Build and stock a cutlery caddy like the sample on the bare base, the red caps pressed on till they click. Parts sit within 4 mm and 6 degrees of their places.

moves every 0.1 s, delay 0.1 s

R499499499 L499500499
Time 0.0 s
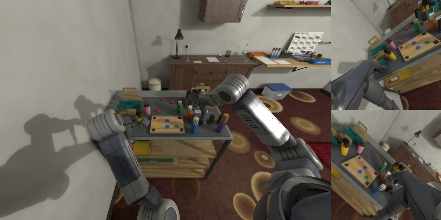C542 R541599350500600500484500599096t515488623i521606624m504606625r487607622l472604602e603590293 L460612329500600500516500401096t515512623i521394624m504394625r487393622l472396602e496612258

hold
Li501500500r500511501l500502501
Li502500500m501500500r500542494l502524507
L499499498m502500500r502564467l506554496
Li502500500r503552448l507562468
Lr502523454l504538454
Lr501503475l502512463
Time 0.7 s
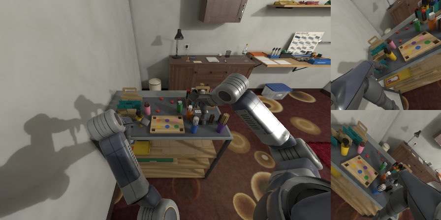C542 R541599350500600500484500599096t515488623i521606624m504606625r487607622l472604602e603590293 L460612329500600500516500401096t515512623i523394624m506394625r489457592l477449598e496612258

Ll500499483
hold
Lr500500499
Ri501500500r500489501l500498501 Lr500500499l501500499
Ri502500500m501500500r500458494l502476507
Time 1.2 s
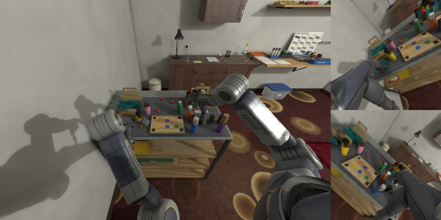C542 R541599350500600500484500599096t515488623i521606624m504606625r487606622l472604602e603590293 L460612329500600500516500401096t515512623i524395624m506394625r490460567l478461560e496612258

Rm502500500r502436467l506446496
Rm502500500r503448447l507438468
Ri501500500r502475456l504462454
Rl502488462
Rl500500484
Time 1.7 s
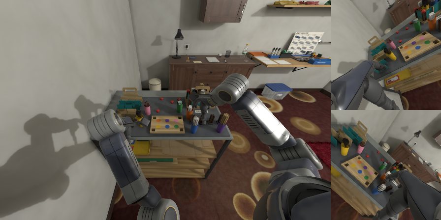C542 R541599350500600500484500599096t515488623i523605624m506606625r490539572l478538570e603590293 L460612329500600500516500401096t515512623i524395624m506394625r490460566l479461560e496612258

Rr500501495l501500495
B503499500
B510496499
Rl500500499 B519492498
B528488497
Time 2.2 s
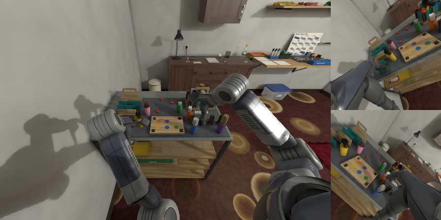C542 R542598351500600500484500599096t515488623i524605624m506606625r490540567l479539560e603591294 L460612330500600500516500401096t515512623i524395624m506394625r490460566l479461560e496612259

B537484496
B544481495
B549480494
B552479494
B554478494
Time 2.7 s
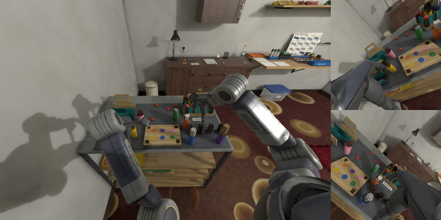C542 R541599351500600500484500599096t515488623i524605624m506606625r490540566l479539560e602590290 L460613329500600500516500401096t515512623i524395624m506394625r490460566l479461560e495612255

B553477494
B551478494
B548480495
B543482495
B536485496
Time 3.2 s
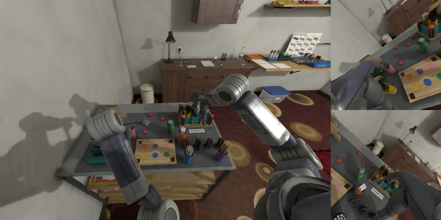C543 R541599350500600500484500599096t515488623i524605624m506606625r490540566l479539560e602590290 L460612329500600500516500401096t515512623i524395624m506394625r490460566l479461560e495612255

B528488497
B519492498
B510496499
R499498496
hold
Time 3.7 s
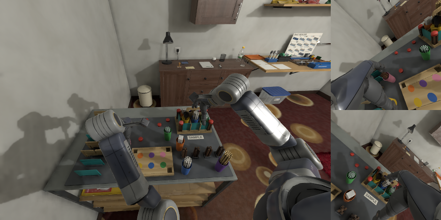C543 R541599350500600500484500599096t515488623i524605624m506606625r490540566l479539560e602590292 L460612328500600500516500401096t515512623i524395624m506394625r490460566l479461560e495612256

hold
hold
hold
hold
hold
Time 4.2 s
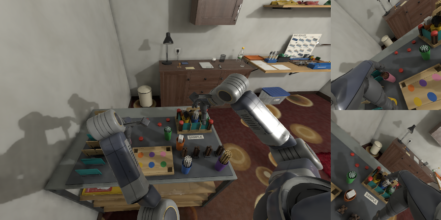C542 R541599350500600500484500599096t515488623i524605624m506606625r490540566l479539560e603590293 L460613329500600500516500401096t515512623i524395624m506394625r490460566l479461560e496612258

hold
hold
hold
L499499500
L499498501501500500500
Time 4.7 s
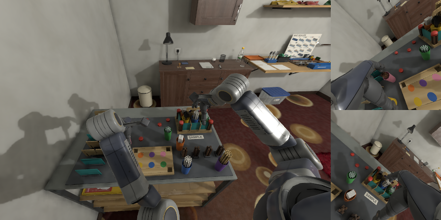C542 R541598350500600500484500599096t515488623i524605624m506606625r490540566l479539560e603590293 L460612329500600500516500401096t515512623i524395624m506394625r490460566l479461560e496612258

L498495503502500499500
L496491506504499498500e495500508
L495487508505499498500e492501512
L494484511506500498500e491500514
L492481513508500498500e489499516
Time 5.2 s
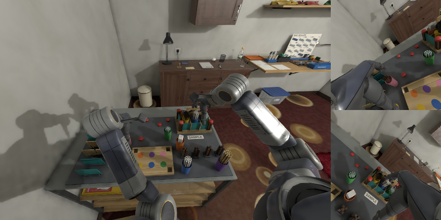C542 R541598350500600500484500599096t515488623i524605624m506606625r490540566l479539560e603590293 L459608333502600506517505402096t515512623i524395624m506394625r490460566l479461560e494612261

L491478514509499498500e487500517
L490475515510499498500e484500519
L488472516511500498500e481499521
L486470516511500498500e478499522
L484468515511500499500e474499523
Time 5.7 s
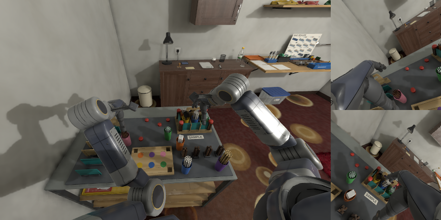C542 R541598350500600500484500599096t515488623i524605624m506606625r490540566l479539560e603590293 L454594343505597524518522404096t515512623i524395624m506394625r490460566l479461560e486611271

L483467513512501500500e471499522
L483467511512501500500e468499521
L483467509511502501500e464499520
L483469508510502502500e461498518
L482471506509502503500e459498515
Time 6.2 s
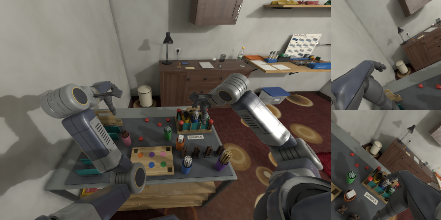C542 R541598350500600500484500599096t515488623i524605624m506606625r490540566l479539560e603590293 L445576351505590543515542410096t515512623i524395624m506394625r490460566l479461560e470610283

L482475504507503504500e456498512
L483479501506503505500e453498508
L483484499504503505500e452499504
L483489498502503505500e452498500
L483495497500503505500e452497495
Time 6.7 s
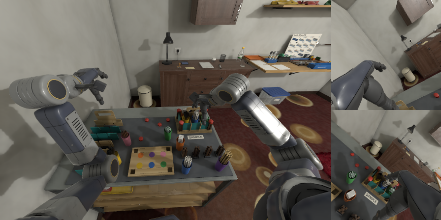C542 R542598350500600500484500599096t515488623i524605624m506606625r490540566l479539560e603590293 L436564353500586552507552415096t515512623i524395624m506394625r490460566l479461560e446609289

L483501496498503505500e452497491
L482506494496502505500e453497488
L481511493494502504500e455497484
L480515491492502503500e457496481
L480519489491501502500e460496478
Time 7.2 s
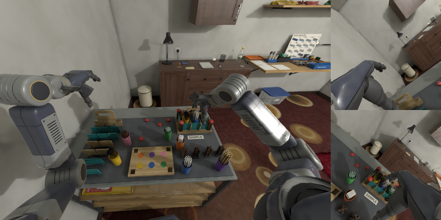C542 R542598350500600500484500599096t515488623i524605624m506606625r490540566l479539560e603591293 L426568350494589545498545411096t515512623i524395624m506394625r490460566l479461560e420607284

L480522487490500501500e463496475
L480524486490500501500e466496474
L480525484489499500500e470496473
L480525483489498498500e474496474
L482524482489498498500e477496474
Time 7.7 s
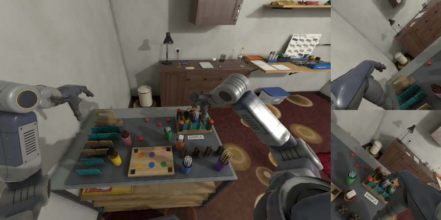C542 R542598350500600500484500599096t515488623i524605624m506606625r490540566l479539560e603591293 L415581343492596527498527404096t515512623i524395624m506394625r490460566l479461560e400605270

L483524481489498498500e481496475
L485521482490498497500e484496476
L487520482491498497500e487497478
L489517483492498497500e489497481
L491514486494498497500e491497484
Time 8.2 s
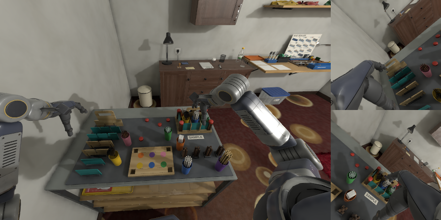C542 R542599350500600500484500599096t515488623i524605624m506606625r490540566l479539560e603591293 L407594333496600508503508400096t515512623i524395624m506394625r490460566l479461560e390603257

L493511488495498498500e493498487
L495509490496499498500e496498491
L497506493497499499500e497498494
L498503496
hold
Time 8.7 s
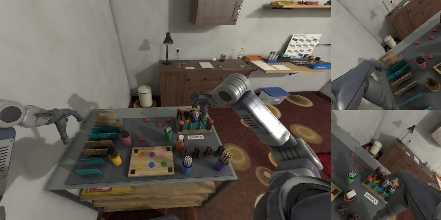C542 R542598350500600500484500599096t515488623i524605624m506606625r490540566l479539560e603590293 L404599327500600500506500400096t515512623i524395624m506394625r490460566l479461560e387602249

L501499499500500500500
hold
L500499499
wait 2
L500499498
hold
L501499498
